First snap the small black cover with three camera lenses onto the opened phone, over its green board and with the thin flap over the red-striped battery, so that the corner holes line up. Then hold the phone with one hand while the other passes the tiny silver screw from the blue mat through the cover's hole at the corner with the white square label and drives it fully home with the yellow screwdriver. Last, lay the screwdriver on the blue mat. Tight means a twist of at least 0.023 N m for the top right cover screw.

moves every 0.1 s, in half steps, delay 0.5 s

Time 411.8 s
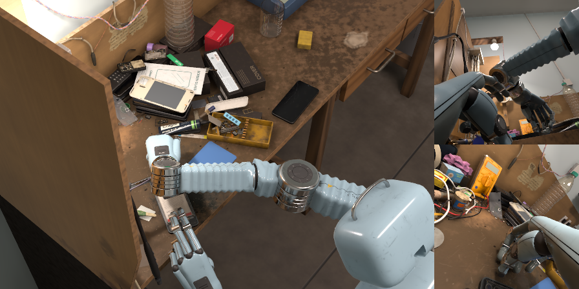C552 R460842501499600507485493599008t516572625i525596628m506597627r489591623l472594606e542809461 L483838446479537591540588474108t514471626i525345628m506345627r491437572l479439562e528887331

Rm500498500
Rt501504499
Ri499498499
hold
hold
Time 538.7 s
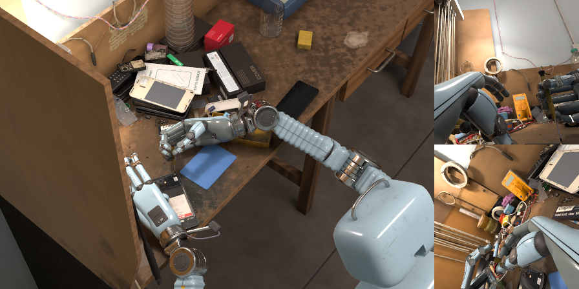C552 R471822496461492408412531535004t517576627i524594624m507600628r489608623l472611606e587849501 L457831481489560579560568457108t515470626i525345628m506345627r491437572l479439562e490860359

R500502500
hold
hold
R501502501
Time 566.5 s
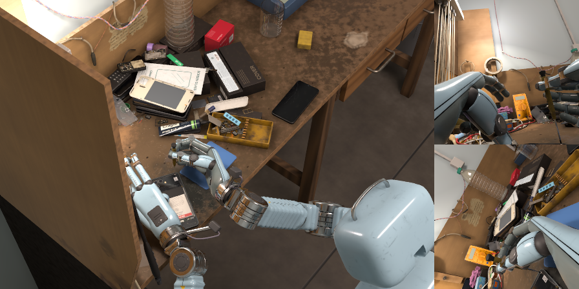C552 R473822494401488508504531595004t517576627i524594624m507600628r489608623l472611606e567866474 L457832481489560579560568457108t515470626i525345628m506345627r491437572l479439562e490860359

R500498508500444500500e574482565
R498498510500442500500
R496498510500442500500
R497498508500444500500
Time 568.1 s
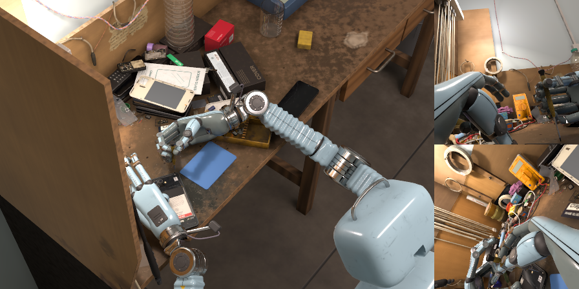C552 R471822495478488403407531518004t517576627i524594624m507600628r489608623l472611606e580844499 L457832481489560579560568457108t515470626i525345628m506345627r491437572l479439562e490860359

hold
R500502500
R500506503
R500506503
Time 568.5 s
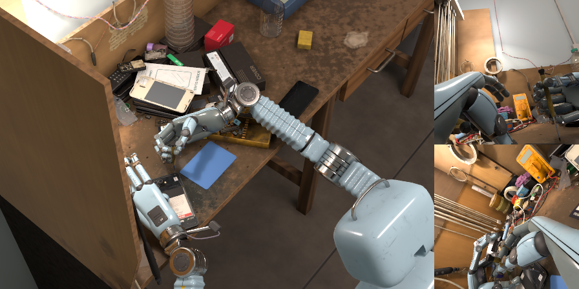C552 R471822495487487402405531509004t517576627i524594624m507600628r489608623l472611606e574840498 L457832481489560579560568457108t515470626i525345628m506345627r491437572l479439562e490860359

R500504500
hold
R500506500499502499500
R501506501499512499500
R506506503500522500500
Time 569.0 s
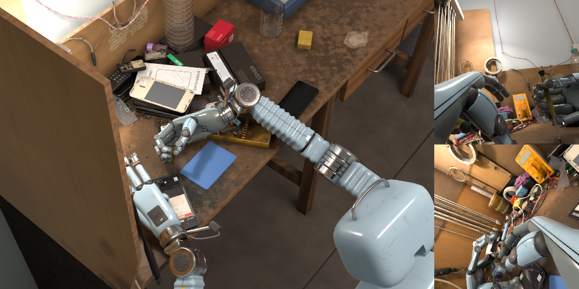C552 R471823495487488402405531509004t517576627i524594624m507600628r489608623l472611606e575840498 L457832481489560579560568457108t515470626i525345628m506345627r491437572l479439562e490860359

R507506502501534499500
R508506500501546499500
R511506497500550500500
R511506495499550499500
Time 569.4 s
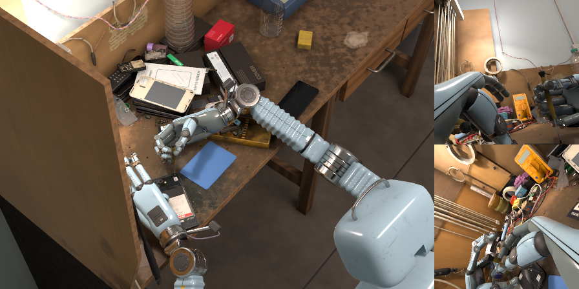C552 R471823495486487402405531509004t518576627i524594624m507600628r489608623l472611606e575840498 L457832481489560579560568457108t515470626i525345628m506345627r491437572l479439562e490860359

R510508493499548499500
R509508489499544501500
R507506487500546500500
R506506492500550500500
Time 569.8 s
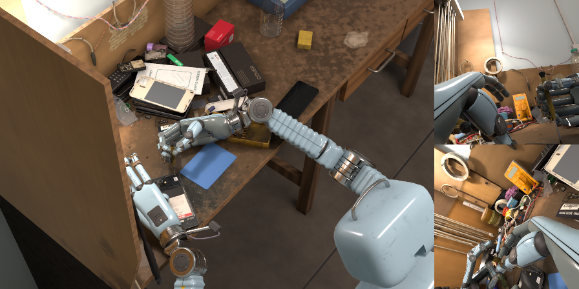C552 R471823496462488408411531533004t518576627i524594624m507600628r489608623l472611606e587850501 L457832481489560580560568457108t515470626i525345628m506345627r491437572l479439562e490860359

R506506494499550501500
R504506493499550501500
R503506492497550500500
R502506490497550500500
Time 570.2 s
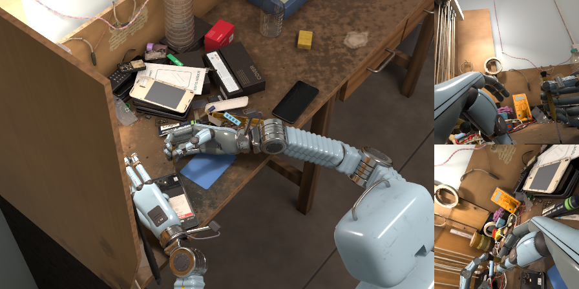C552 R472823496432488428428531563004t518576627i524594624m507600628r489608623l472611606e597853503 L457831481489560580560568457108t515470626i525345628m506345627r491437572l479439562e490860359

R502506487500550500500e433510442
R502506487500550500500e434498444
R499504490499542501500e443500441
R499504493497530500500e454506441
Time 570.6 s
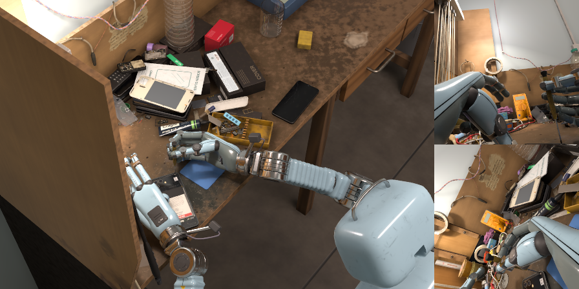C552 R473823495410488458456530585004t518576627i524594624m507600628r489608623l472611606e588865492 L457832481489560580560568458108t515470626i525345628m506345627r491437572l479439562e490860359

R500502494499518499500
R500500497
R499496499
R500494500500498500500
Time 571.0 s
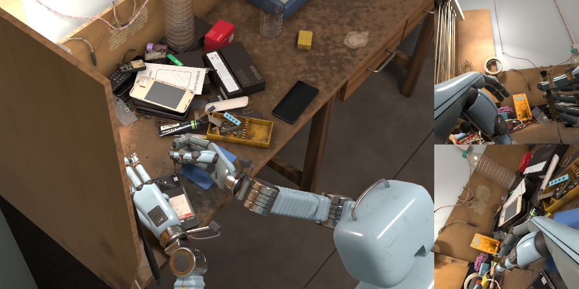C552 R473823495401487494490530595004t518576627i524594624m507600628r489608623l472611606e573867479 L457831481489560580560568458108t515470626i525345628m506345627r491437572l479439562e490860359

R499494501500488500500
R497498506500474500500
R497498508500460500500
R497500511500450500500e563506556
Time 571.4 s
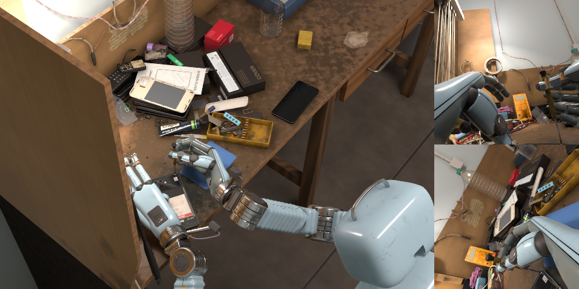C552 R473823494401487508504531595004t518576627i524594624m507600628r489608623l472611606e567868472 L457832481489560580560568458108t515470626i525345628m506345627r491437572l479439562e490860359

R498500510500444500500e571496568
R498500510500444500500e573484569
R498500510500444500500
R498498510500442500500
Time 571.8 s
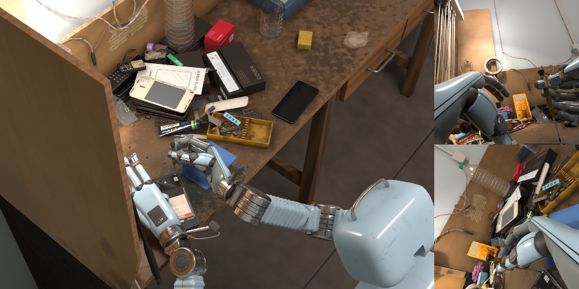C552 R472822494401487499495531595004t517576627i524594624m507600628r489608623l472611606e569868474 L457832481489560580560568457108t515470626i525345628m506345627r491437572l479439562e490860359

R497500508500442500500
R496498510500444500500e533442551
R494498514500446500500e501456527
R493498513500446500500e470468507
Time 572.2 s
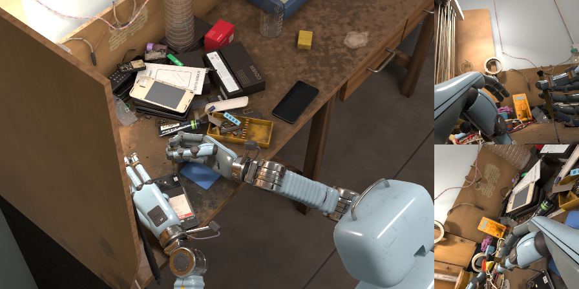C552 R472822495409488460459531586004t517576627i524594624m507600628r489608623l472611606e583868487 L457831481489560579560568457108t515470626i525345628m506345627r491437572l479439562e490860359

R491496508500446500500e444464493
R490496504501446501500
R492494500501454501500
R494496497501464501500
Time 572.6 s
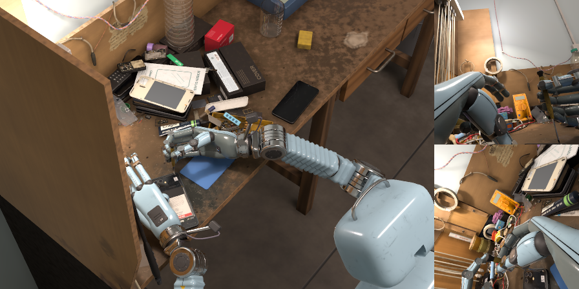C552 R471822494434487426426532560004t517576627i524594624m507600628r489608623l472611606e594857500 L457831481489560579560568457108t515470626i525345628m506345627r491437572l479439562e490860359

R497498500501480501500
R499504501
R500504500
hold
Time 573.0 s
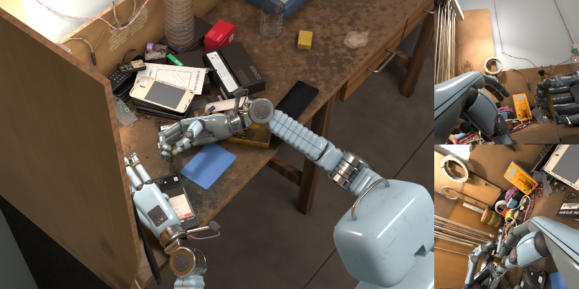C552 R471822496470487406409532525004t517576627i524594624m507600628r489608623l472611606e582848499 L457831481489560579560568457108t515470626i525345628m506345627r491437572l479439562e490860359

hold
hold
R501504501
R500508503499500499500
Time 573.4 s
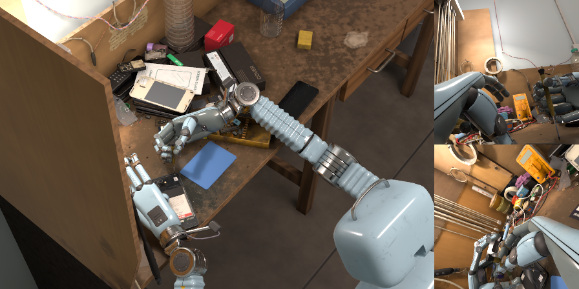C552 R471822495487487402405531508004t517576627i524594624m507600628r489608623l472611606e573840497 L457832481489560579560568458108t515470626i525345628m506345627r491437572l479439562e490860359

R500506503
R500504500
hold
R500506500500502500500
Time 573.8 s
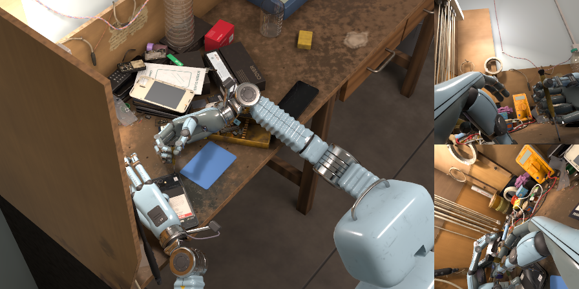C552 R471822495486487402405531509004t517576627i524594624m507600628r489608623l472611606e574840497 L457832481489560579560568457108t515470626i525345628m506345627r491437572l479439562e490860359

R503506500500512500500
R504506501501522499500
R507506502500536497500
R508508500499546499500
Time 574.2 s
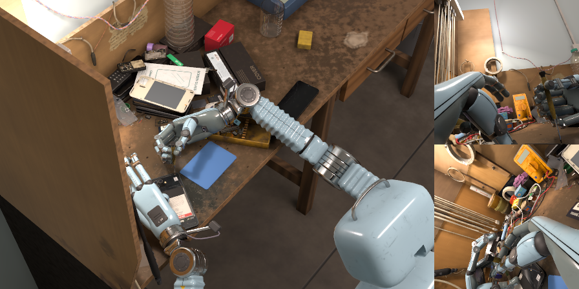C552 R471823496486487402405531509004t518576627i524594624m507600628r489608623l472611606e574841497 L457831481489560579560568457108t515470626i525345628m506345627r491437572l479439562e490860359

R511508497500548500500
R510508496500548500500
R510508493499548499500
R510508490499548499500
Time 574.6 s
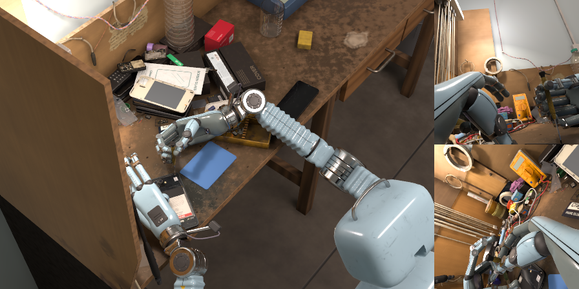C552 R471823496475487404407532520004t518576627i524594624m507600628r489608623l472611606e578846498 L457831481489560580560568457108t515470626i525345628m506345627r491437572l479439562e490860359

R509508489500548500500
R506508492499550501500
R504506493499550501500
R504506493499550501500
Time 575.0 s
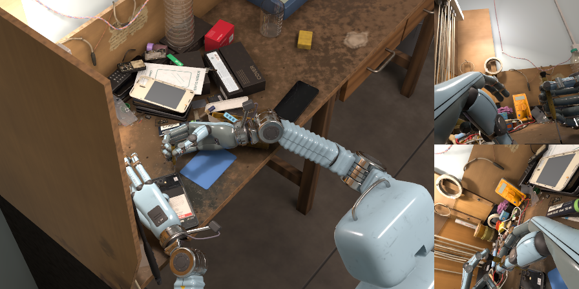C552 R472823496441487420421531553004t518576627i524594624m507600628r489608623l472611606e593854501 L457831481489560580560568457108t515470626i525345628m506345627r491437572l479439562e490860359

R503506492497552500500
R502506490499552499500e436520437
R502506487499550499500e437508441
R500506489499548501500e439500443
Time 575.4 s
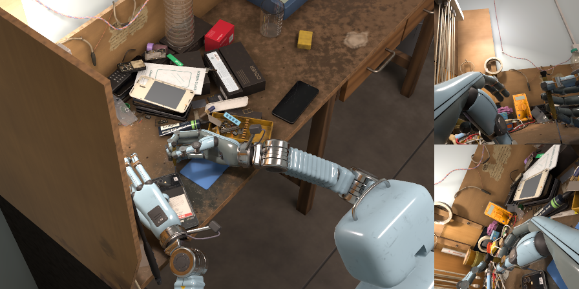C552 R473823495417487446445531578004t518576627i524594624m507600628r489608623l472611606e592863496 L457832481489560580560568458108t515470626i525345628m506345627r491437572l479439562e490860359

R499506490499540501500e450494451
R500506492499530499500e464492466
R500502494499516499500
R499500499
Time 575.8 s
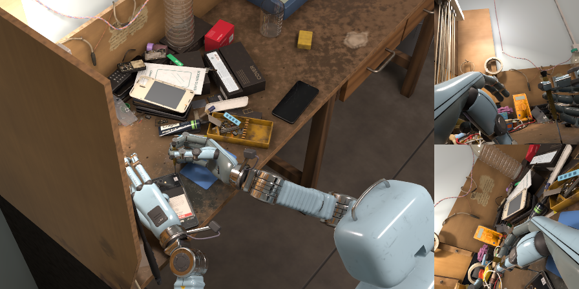C552 R473823495403487481478531593004t518576627i524594624m507600628r489608623l472611606e579870482 L457832481489560580560568458108t515470626i525345628m506345627r491437572l479439562e490860359

R500498500
R500496500500498500500
R497496503500488500500
R496496507500474500500
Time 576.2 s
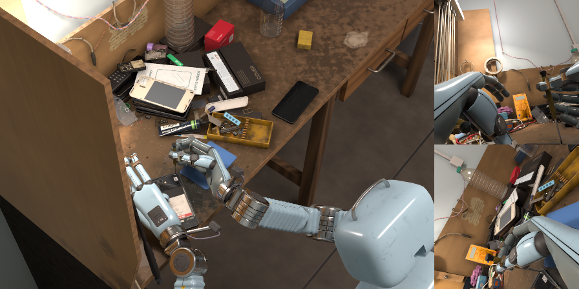C552 R473823494401486507503531595004t518576627i524594624m507600628r489608623l472611606e568868472 L457832480489560580560568458108t515470626i525345628m506345627r491437572l479439562e490860359

R498498510500458500500e552508547
R500500511500448500500e566504562
R500500511500444500500e570496566
R497498508500444500500e570482569
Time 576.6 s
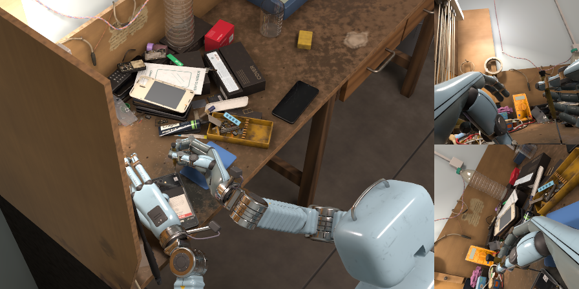C552 R473822494401487506502531595004t517576627i524594624m507600628r489608623l472611606e567868472 L457832481489560580560568457108t515470626i525345628m506345627r491437572l479439562e490860359

R497498508500444500500e568468570
R497500508500444500500e564454569
R497500508500444500500e554442564
R497498511500446500500e533442549
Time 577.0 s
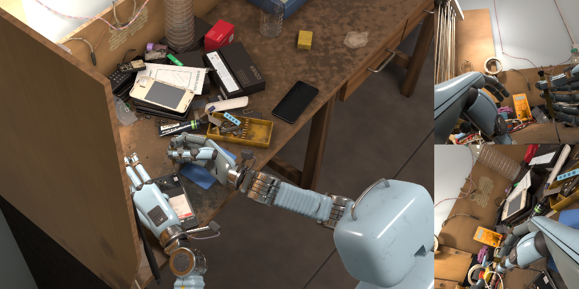C552 R472822495404487474471532590004t517576627i524594624m507600628r489608623l472611606e577869481 L457831481489560579560568457108t515470626i525345628m506345627r491437572l479439562e490860359

R496498513500448500500e501458524
R493498513500446500500e470468504
R491496508501444501500e442466492
R490496504501446501500
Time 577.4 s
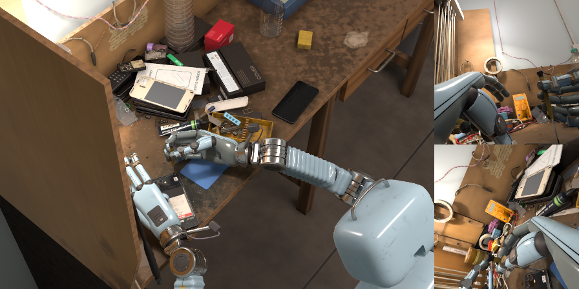C552 R471823494423487437437532570004t517576627i524594624m507600628r489608623l472611606e590863495 L457831481489560579560568457108t515470626i525345628m506345627r491437572l479439562e490860359

R492496500501454501500
R494494500501464501500
R497498500500480500500
R499502499
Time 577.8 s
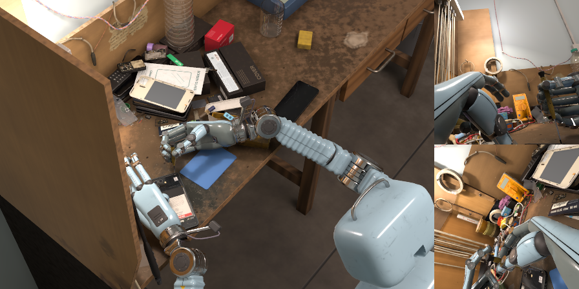C552 R471823496455486412414532539004t517576627i524594624m507600628r489608623l472611606e591853501 L457831481489560579560568457108t515470626i525345628m506345627r491437572l479439562e490860359

hold
hold
hold
R500504503
